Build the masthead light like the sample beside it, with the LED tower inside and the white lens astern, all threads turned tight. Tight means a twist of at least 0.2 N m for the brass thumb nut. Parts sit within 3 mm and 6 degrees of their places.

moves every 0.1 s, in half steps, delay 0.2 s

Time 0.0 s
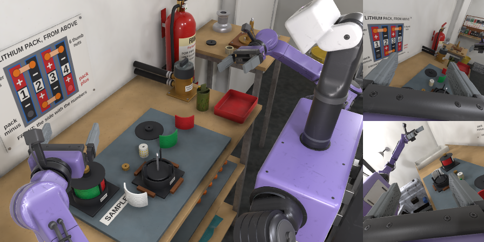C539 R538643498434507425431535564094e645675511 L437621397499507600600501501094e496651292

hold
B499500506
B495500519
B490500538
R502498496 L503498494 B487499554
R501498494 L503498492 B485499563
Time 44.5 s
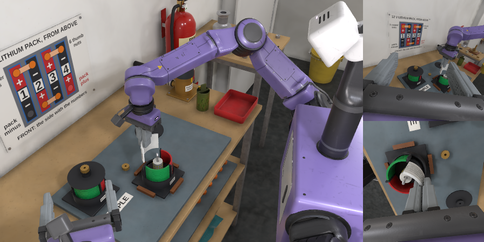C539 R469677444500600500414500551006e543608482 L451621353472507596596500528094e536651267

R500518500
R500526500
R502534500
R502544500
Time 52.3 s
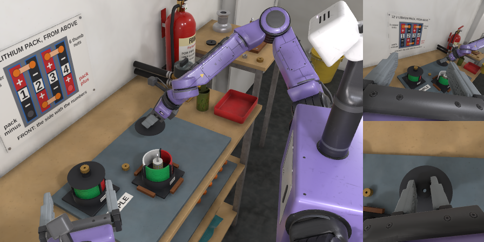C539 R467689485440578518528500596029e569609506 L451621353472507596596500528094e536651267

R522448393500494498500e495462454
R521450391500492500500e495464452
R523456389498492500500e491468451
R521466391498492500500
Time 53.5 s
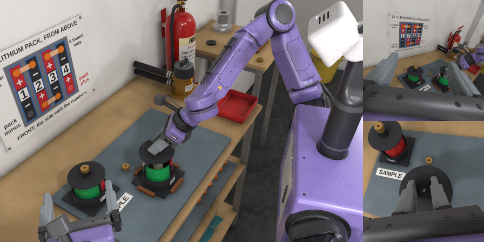C539 R476675438438578511517500599029e563596487 L451621353472507596596500528094e536651267

R500504500
R500508502
R502514502
R502518500
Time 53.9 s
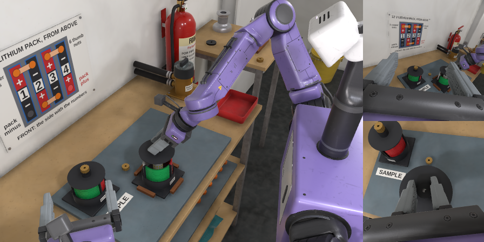C539 R476675438438578511517500599029e563596487 L451621353472507596596500528094e536651267

R500526500
R500530500
R500532500
R500526500
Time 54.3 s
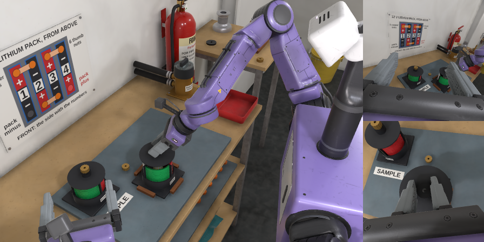C539 R476679438438578511517500599029e561597487 L451621353472507596596500528094e536651267

R500518500
hold
hold
hold
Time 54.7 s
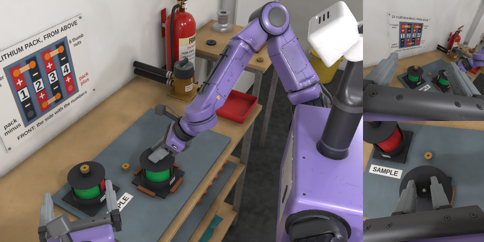C539 R476684438438578511517500599029e559598486 L451621353472507596596500528094e536651267

R502502500500500500512
hold
hold
hold
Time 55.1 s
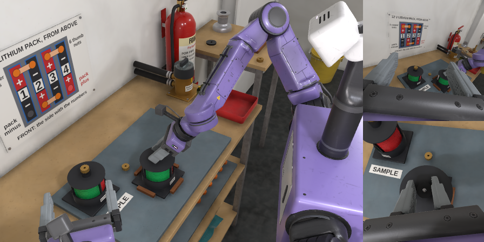C539 R476684438438578511517500599041e559598486 L451621353472507596596500528094e536651267

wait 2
R506482499
R510462499500500496500
R500450504497502488500
R483456510494504477500
R453484517491506467500
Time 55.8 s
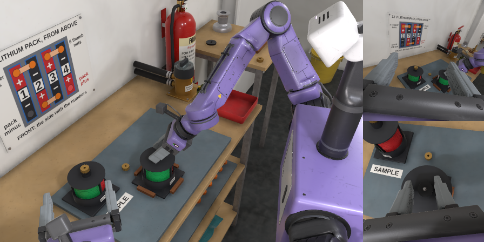C539 R477681438438578511517500599041e560597487 L451621353472507596596500528094e536651267

R428516523488506461500
R414542529488508461500
R413554531490508461500
R424562528492506463500
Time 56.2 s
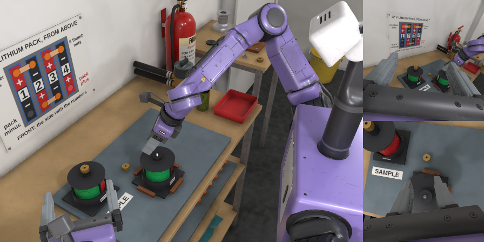C539 R470677441455589508520501598041e556601488 L451621353472507596596501528094e536651267

R436568524492506463500
R454576519492508463500
R469580513493508467500
R484570506495506474500
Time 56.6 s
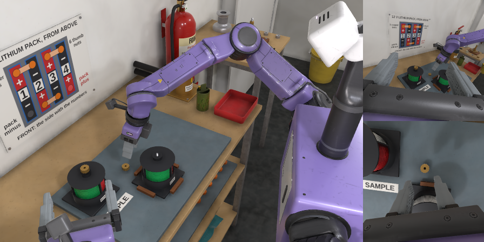C539 R455688446479598504525502597041e539614482 L451621353472507596596500528094e536651267

R494552503498504482500
R500528500499502490500
hold
hold
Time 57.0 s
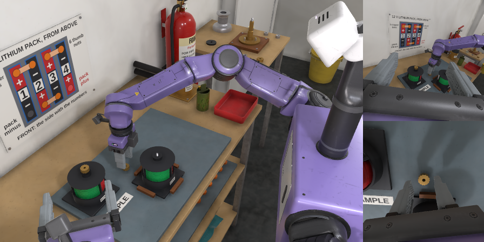C539 R451701448498600500530500595041e529626475 L451621353472507596596500528094e536651267

hold
hold
R500508502
R500518502
R500526502
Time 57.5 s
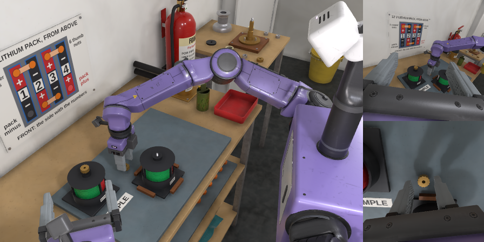C539 R451702448500600500530500595041e528628475 L451621353472507596596500528094e536651267

R500526500
R500520500
R500512500
hold
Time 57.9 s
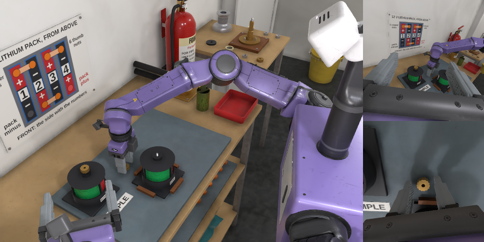C539 R451706448500600500530500595041e528630475 L451621353472507596596500528094e536651267

hold
hold
R500500500500500500460
hold
hold
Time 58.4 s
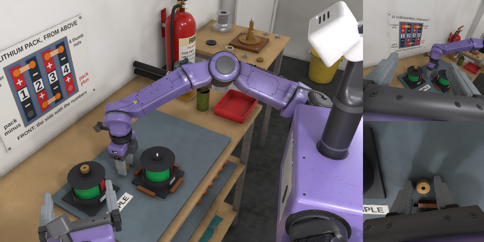C539 R451708448500600500530500595041e528630475 L451621353472507596596500528094e536651267

hold
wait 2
R500478500500496500500
R500456500500488500500
R502438500500476500500
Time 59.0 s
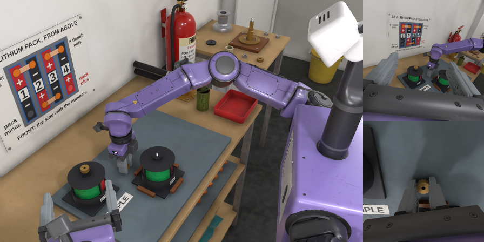C539 R451708448500600500530500595023e528630475 L451621353472507596596500528094e536651267

R506434499500466500500
R508434497500460500500
R512438497500458500500e516464496
R518444494500456500500
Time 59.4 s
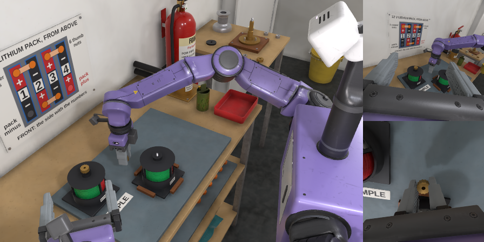C539 R452697448500600500514500599023e529626475 L451621353472507596596500528094e536651267

R523448492500456500500
R531452489500456500500
R537456488500458498500
R543462486500458498500
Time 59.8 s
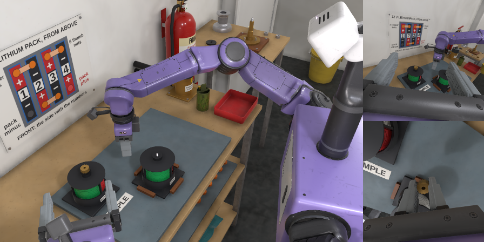C539 R455686446499600500485500599023e533620476 L451621353472507596596500528094e536651267

R549464483500456498500
R552468481500456500500
R556472480500456500500
R556478480500458500500
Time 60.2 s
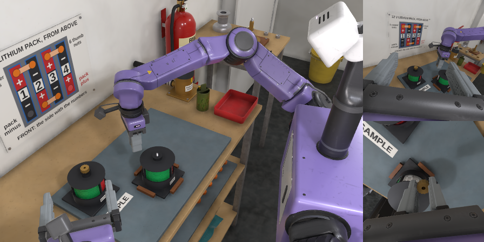C539 R463679444500600500458500591023e538614479 L451621353472507596596500528094e536651267

R557484482500458498500
R549492483500458498500
R541498486500460498500
R527506489500468500500
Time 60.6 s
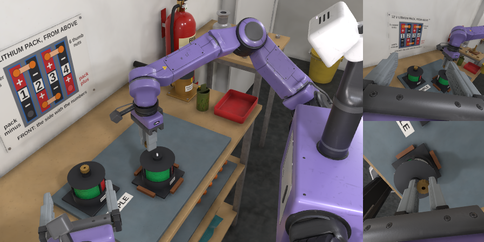C539 R474675440499600500435500576023e544609484 L451621353472507596596500528094e536651267

R516512494500478500500
R506510497500488500500
R502506500
hold
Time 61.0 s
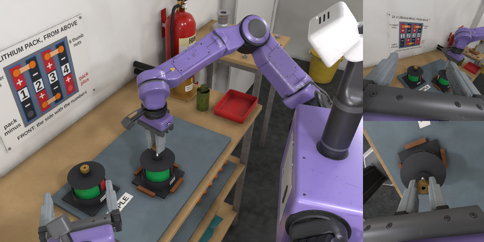C539 R478676438499600500422500562023e546608486 L451621353472507596596500528094e536651267

hold
hold
R500506500
R500512500
R500516500
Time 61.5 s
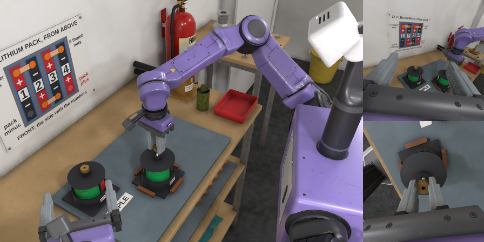C539 R479677438500600500420500561023e546608486 L451621353472507596596500528094e536651267

R500516500
R500514500
R500512500
R500510500
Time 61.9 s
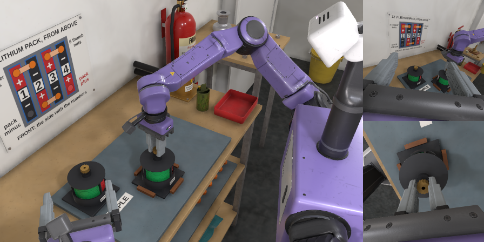C539 R479680438500600500421500561023e546609487 L451621353472507596596500528094e536651267

R500510500500506500500
R500506500500544500500
R500502500500586500500e503490492
R500502500500614500500
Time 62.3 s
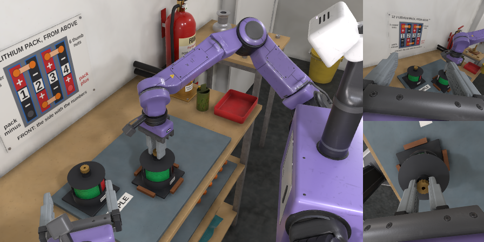C539 R479682438500600500421500561023e545610487 L451621353472507596596500528094e536651267

R500502500500622500500
R500502500498624500500
R500502500498624500500
R500502500500624500500e507484485
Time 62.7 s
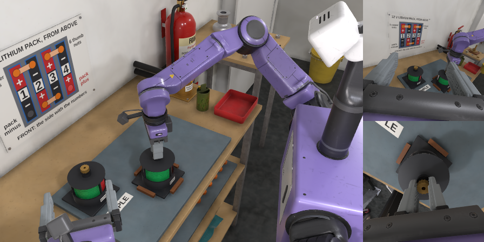C539 R479682438500600500483500599023e545608485 L451621353472507596596501528094e536651267

R500502500500624500500
R500502500500624500500
R500502500498622500500
R500502498498622500500
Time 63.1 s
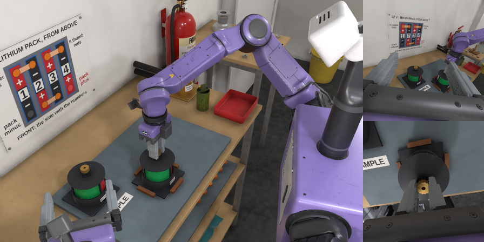C539 R479682438500600500559500581023e546606483 L451621353472507596596501528094e536651267

R500502498498624500500e506484481
R500502498500624500500
R500502498500624500500
R500502498500624500500
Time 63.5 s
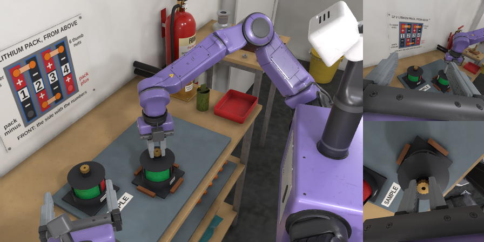C539 R479682438500600500599500514023e547603480 L451621353472507596596501528094e536651267

R500502498498624502500
R500502498498622502500
R498502498498616500500e509482471
R498502498500578500500
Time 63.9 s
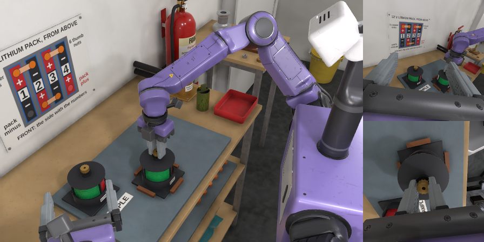C539 R479682438500600500579500438023e549600476 L451621353472507596596501528094e536651267

R498502498500538500500
hold
hold
hold
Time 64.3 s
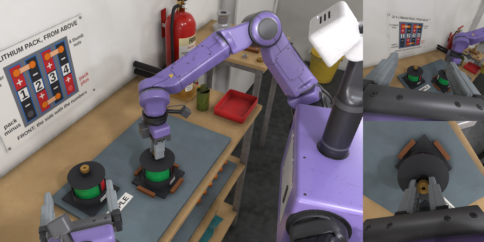C539 R479682438500600500544500410023e550598472 L451621353472507596596501528094e536651267

R498502500500498500512
hold
hold
R500500500
R502500500500492500500
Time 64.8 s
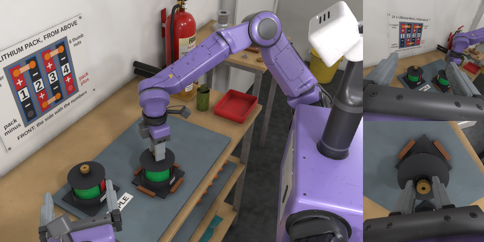C539 R479682438500600500544500410035e550598472 L451621353472507596596500528094e536651267

R502500500500454500500
R500500500500412500500
R500500500500384500500
R498498500500376500500
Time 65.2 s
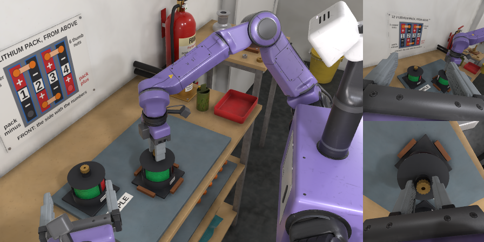C539 R479682438500600500552500415035e550598473 L451621353472507596596501528094e536651267

R500498500502374500500
R500498500502374500500
R502500500500374500500
R500500500500374500500e496512517
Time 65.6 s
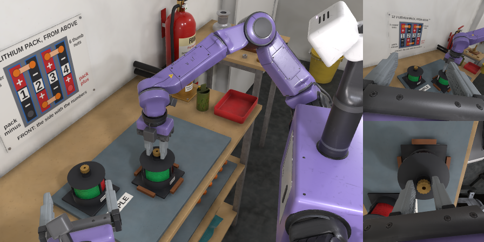C539 R478682438500600500597500475035e548602478 L451621353472507596596500528094e536651267

R500500500500374500500
R500500500500376500500
R500500500500376500500
R500500502502376500500
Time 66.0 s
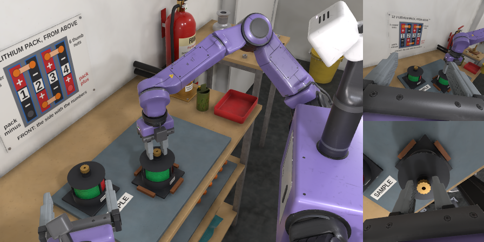C539 R479682438500600500584500554035e547604482 L451621353472507596596500528094e536651267

R500498500500374500500
R500500500500374500500
R500498500500374500500e499508508
R500500502502374500500
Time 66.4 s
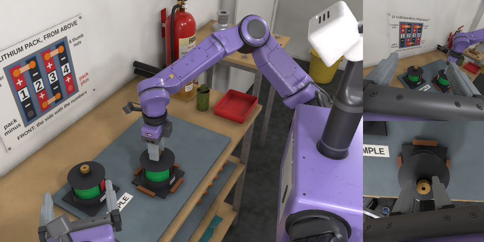C539 R479682438500600500519500598035e546607485 L451621353472507596596500528094e536651267

R500498500500374500500
R500500500500374500500
R500500500500374500500
R502500500500374500500
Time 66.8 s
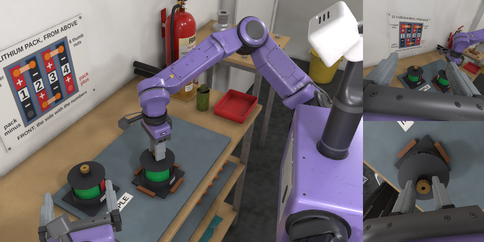C539 R479682438500600500441500581035e545609486 L451621353472507596596500528094e536651267

R502500500500376500500
R500500500500376500500e500502502
R500500500502374500500
R500498500502374500500
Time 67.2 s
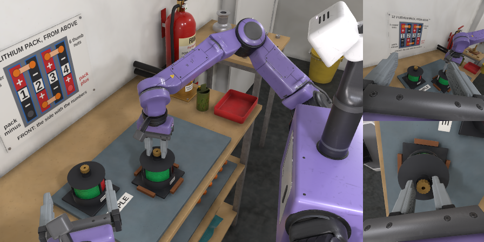C539 R479682438500600500401500513035e545611488 L451621353472507596596500528094e536651267

R500498500500374500500
R500500502500374500500
R500500502500374500500
R500500500502382500500
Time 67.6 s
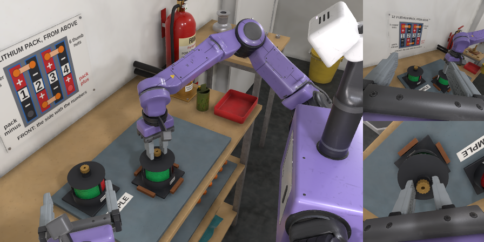C539 R479681438499600500423500437035e544612489 L451621353472507596596500528094e536651267

R500498500502420500500
hold
R500500500500492500500
R500500500500500500466
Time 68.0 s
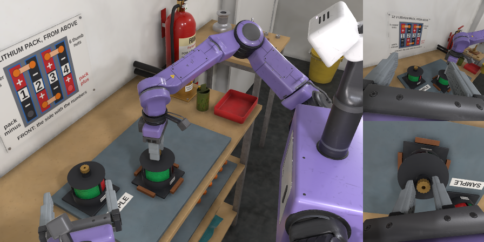C539 R479681438499600500484500401035e544613490 L451621353472507596596500528094e536651267

hold
hold
hold
R500500500500508500500
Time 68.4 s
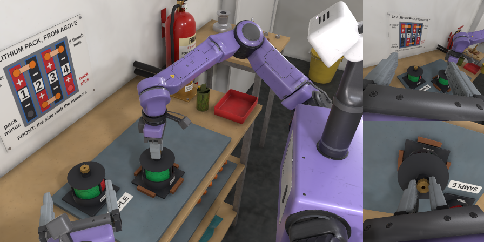C539 R479681438499600500488500401024e544613490 L451621353472507596596500528094e536651267

R500500500500546500500
R500500500498588500500
R500500500498618500500e503490494
R500500500498626500500
R500500498500628500500
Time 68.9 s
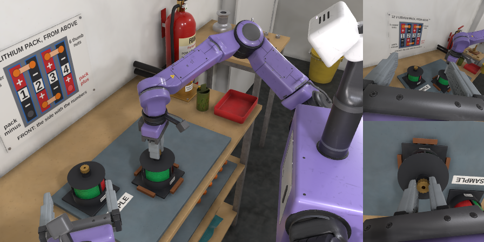C539 R479681438499600500462500407024e544613489 L451621353472507596596500528094e536651267

R500500498498628500500
R500500498498628500500
R500500498498626502500
R500500498500626502500
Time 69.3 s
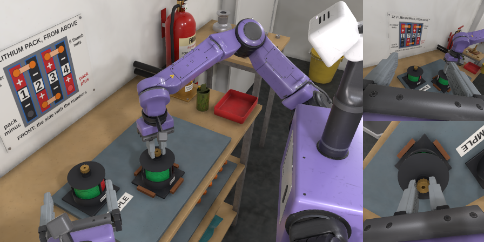C539 R479681438500600500407500465024e544612488 L451621353472507596596501528094e536651267

R500500498500628502500
R500500498498628500500e505488491
R500500498498628502500
R498500498498628502500
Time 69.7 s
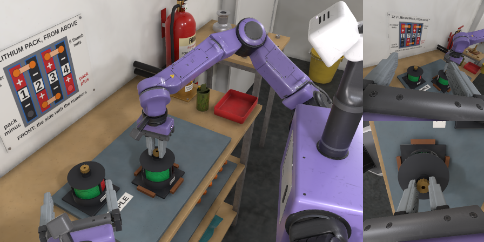C539 R479682438500600501410500545024e545611487 L451621353472507596596501528094e536651267

R498500500500628500500
R498500500500628500500
R498500500500626500500
R498500500498626500500e505484485
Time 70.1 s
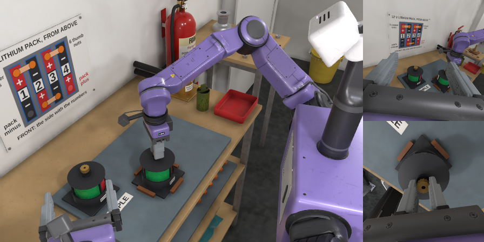C539 R479682438499600500472500596024e546608486 L451621353472507596596501528094e536651267

R498500500498628500500
R498500500500628500500
R500500500500628500500
R500500500500628500500
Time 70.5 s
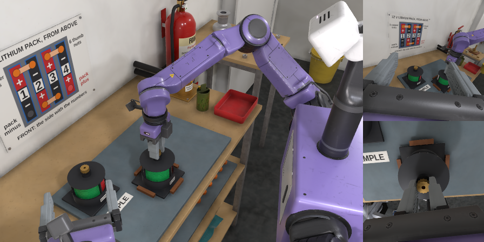C539 R479682438500600500552500586024e546606483 L451621353472507596596501528094e536651267

R500502500500628500500
R500502500500628500500
R500502500500628500500e508482475
R500502500500628500500
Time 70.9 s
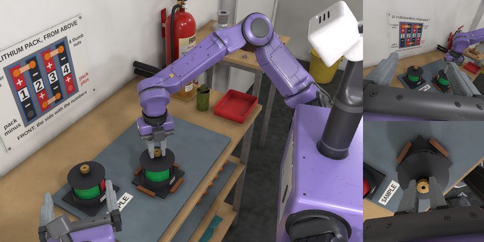C539 R479682438500600500598500520024e547604481 L451621353472507596596500528094e536651267

R500502500500628500500
R500502500500626500500
R500502500500620500500
R500502500500582500500
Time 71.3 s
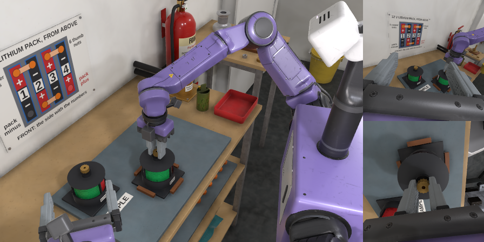C539 R479682438500600500581500441024e549600476 L451621353472507596596500528094e536651267

hold
hold
hold
R500500500500500500511
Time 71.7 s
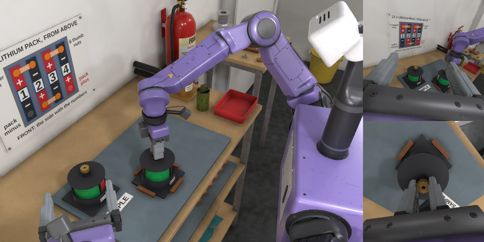C539 R479682438500600500536500407024e549598473 L451621353472507596596500528094e536651267

hold
R500500500
hold
R500500500500492502500
